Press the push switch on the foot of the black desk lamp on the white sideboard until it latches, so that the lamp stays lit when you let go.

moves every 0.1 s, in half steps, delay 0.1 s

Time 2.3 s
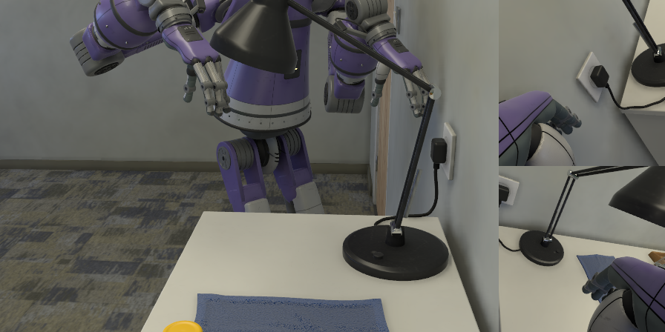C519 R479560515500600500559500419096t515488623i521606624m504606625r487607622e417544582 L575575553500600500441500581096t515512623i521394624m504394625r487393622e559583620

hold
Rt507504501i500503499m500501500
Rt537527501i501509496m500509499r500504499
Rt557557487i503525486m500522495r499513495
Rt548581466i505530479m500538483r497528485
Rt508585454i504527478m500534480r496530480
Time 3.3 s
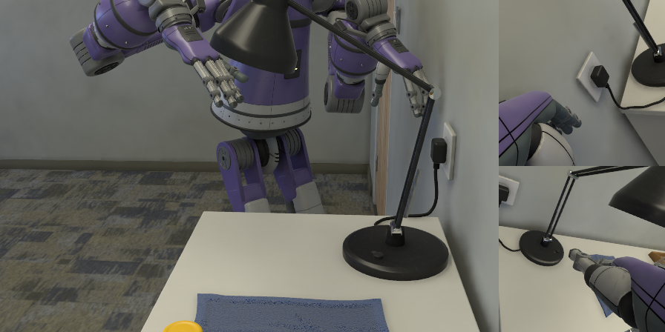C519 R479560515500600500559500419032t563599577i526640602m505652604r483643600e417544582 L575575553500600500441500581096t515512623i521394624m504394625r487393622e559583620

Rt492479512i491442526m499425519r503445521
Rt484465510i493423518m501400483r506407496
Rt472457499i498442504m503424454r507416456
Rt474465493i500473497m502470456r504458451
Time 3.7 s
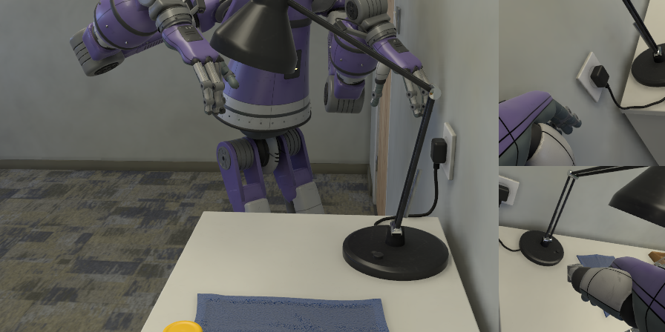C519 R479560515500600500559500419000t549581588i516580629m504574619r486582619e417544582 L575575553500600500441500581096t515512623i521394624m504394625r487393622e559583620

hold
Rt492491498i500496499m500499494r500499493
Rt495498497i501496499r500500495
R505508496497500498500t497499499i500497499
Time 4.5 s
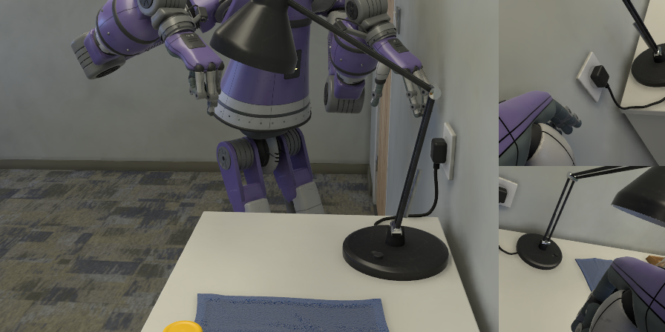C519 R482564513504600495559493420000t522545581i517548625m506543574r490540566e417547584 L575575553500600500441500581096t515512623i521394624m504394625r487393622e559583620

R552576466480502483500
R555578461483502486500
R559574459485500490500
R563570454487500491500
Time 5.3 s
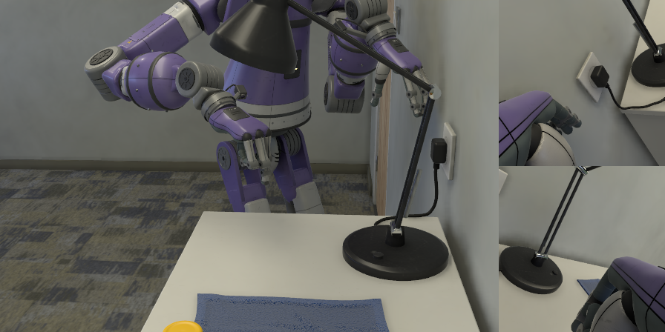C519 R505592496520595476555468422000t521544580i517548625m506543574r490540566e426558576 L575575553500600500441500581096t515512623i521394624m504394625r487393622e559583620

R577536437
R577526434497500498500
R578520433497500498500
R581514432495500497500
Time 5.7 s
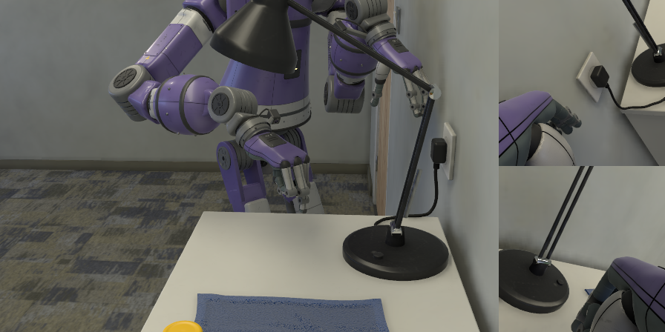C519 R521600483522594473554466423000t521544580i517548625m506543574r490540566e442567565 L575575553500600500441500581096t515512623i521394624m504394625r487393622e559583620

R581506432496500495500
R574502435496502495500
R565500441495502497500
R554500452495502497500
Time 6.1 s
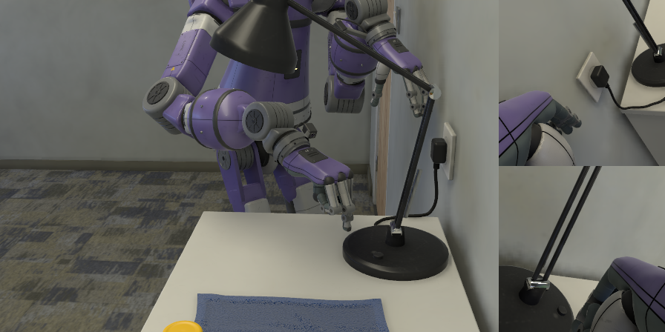C519 R537602469524593471553463424000t521544580i517548625m506543574r490540566e461571556 L575575553500600500441500581096t515512623i521394624m504394625r487393622e559583620

R538500464495500497500
R525500476
hold
R502500497498502499500
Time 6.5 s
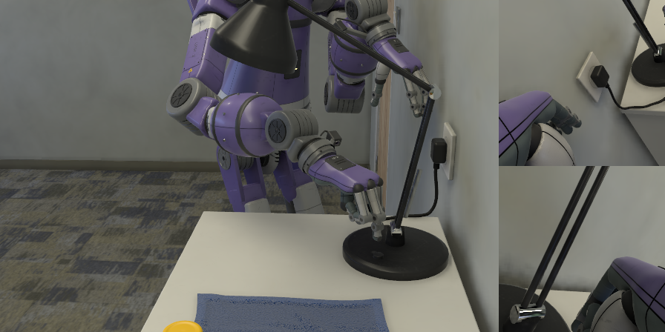C519 R546602461526591469552459425000t521544580i517548625m506543574r490540566e472571551 L575575553500600500441500581096t515512623i521394624m504394625r487393622e559583620

hold
hold
R500500500
R499512502
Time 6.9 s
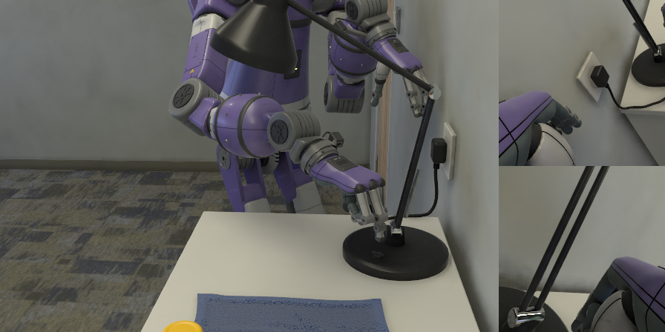C519 R546602461526591468551459425000t521544580i517548625m506543574r490540566e473571551 L575575553500600500441500581096t515512623i521394624m504394625r487393622e559583620

R500522503
R500526503
R500522500
R500520500
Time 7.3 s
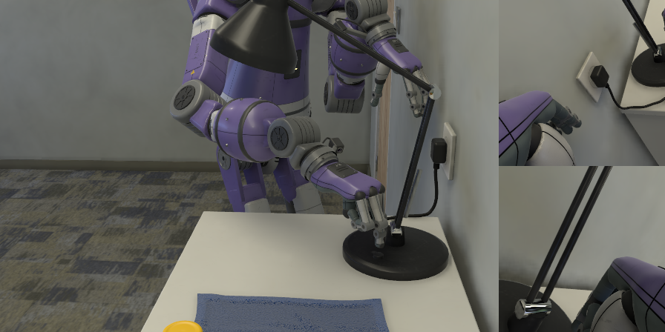C519 R546605461526591468551459425000t521544580i517548625m506543574r490540566e473572552 L575575553500600500441500581096t515512623i521394624m504394625r487393622e559583620

R500516500
R500514500
R500510500i500499500
R500508500i500498500
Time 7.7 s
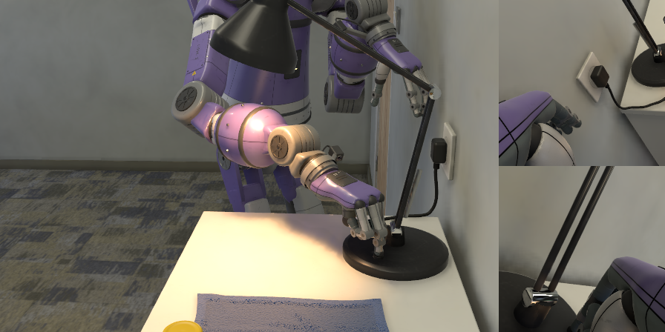C519 R546609461526591468551458425000t521544580i517548625m506543574r490540566e474573553 L575575553500600500441500581096t515512623i521394624m504394625r487393622e559583620

Ri500499500
hold
Ri500498499
R500506500i500499500
R499492502i500498499
R497476505
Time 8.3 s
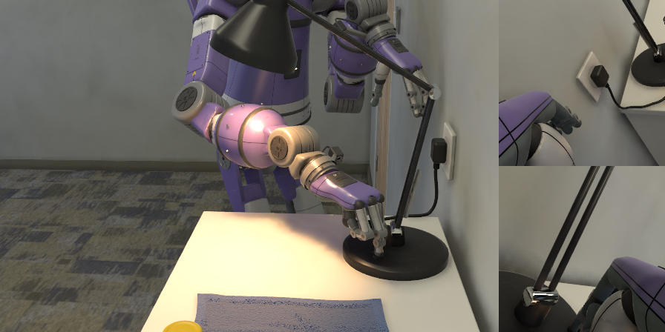C519 R546609461527591467551458425000t521544580i517548625m506543574r490540566e474573553 L575575553500600500441500581096t515512623i521394624m504394625r487393622e559583620

R489456512
R479444522i500501501
R464444540
R452454554
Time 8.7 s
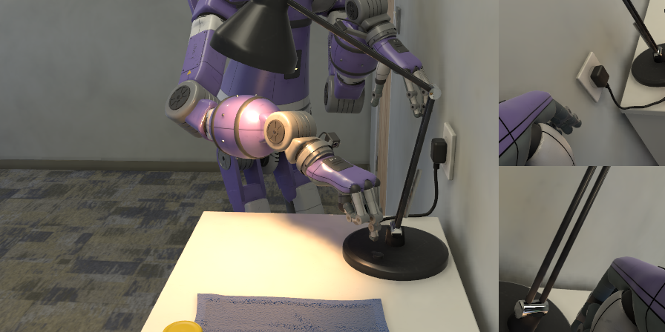C519 R544601464526591467551458425000t521544580i517547624m506543574r490540566e469572553 L575575553500600500441500581096t515512623i521394624m504394625r487393622e559583620

R442464564
R438472569
R442482567
R447488560
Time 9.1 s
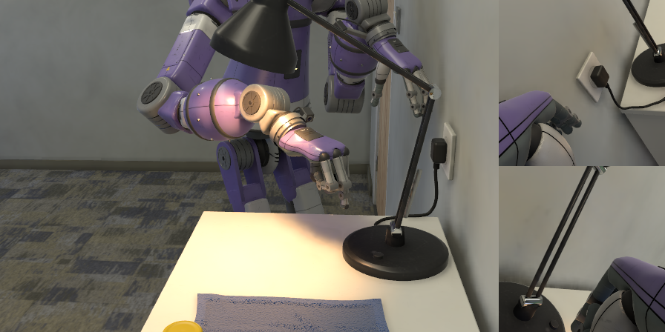C519 R533593476526591467551458425000t521544580i517548624m506543574r490540566e453571560 L575575553500600500441500581096t515512623i521394624m504394625r487393622e559583620

R458492549
R467496536
R482498519
hold
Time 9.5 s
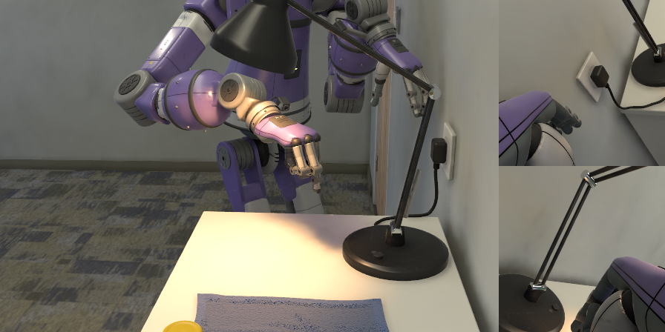C519 R524591487526591467551458425000t521544580i517548624m506543574r490540566e441569567 L575575553500600500441500581096t515512623i521394624m504394625r487393622e559583620

hold
hold
R500500500
hold
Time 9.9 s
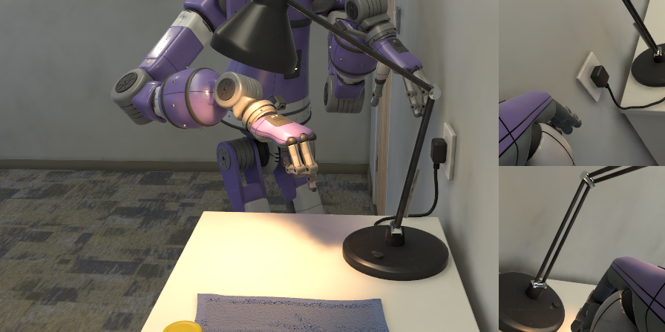C519 R523591487526591468551459425000t521544580i517548624m506543574r490540566e440568568 L575575553500600500441500581096t515512623i521394624m504394625r487393622e559583620

hold
hold
hold
hold
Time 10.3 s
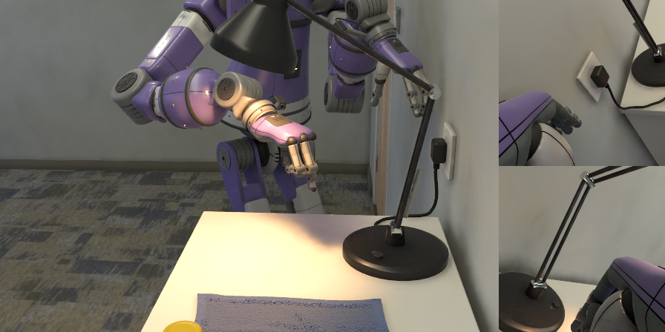C519 R523591488526591468551459425000t521544580i517548624m506543574r490540566e440568568 L575575553500600500441500581096t515512623i521394624m504394625r487393622e559583620

done
